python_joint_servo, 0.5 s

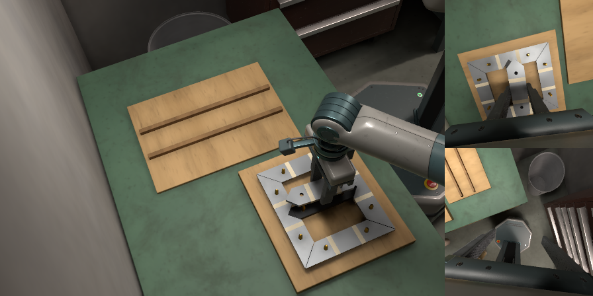R joints 108 20 -73 128 -62 97 -67, 360 -34 293, 0 0 -100, 0 -100 0, 128. L joints 114 100 -114 122 -94 92 46, 358 572 75, 0 0 -100, 40 -92 0, 43. Torso joints 643. Base. Camera 448 1058 998, 12 -52 -84, -99 -12 -7
right.servo_j([1.892, 0.344, -1.270, 2.236, -1.077, 1.688, -1.173])
right.gripper.move(0.128)
left.servo_j([1.984, 1.751, -1.982, 2.123, -1.636, 1.605, 0.799])
left.gripper.move(0.043)
torso.move(0.643)
base.move(0.000, 0.000, 0.000)

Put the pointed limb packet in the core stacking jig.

right.servo_j([1.889, 0.345, -1.273, 2.240, -1.082, 1.686, -1.172])
left.servo_j([2.008, 1.772, -2.022, 2.107, -1.658, 1.598, 0.857])
left.gripper.move(0.032)
torso.move(0.645)
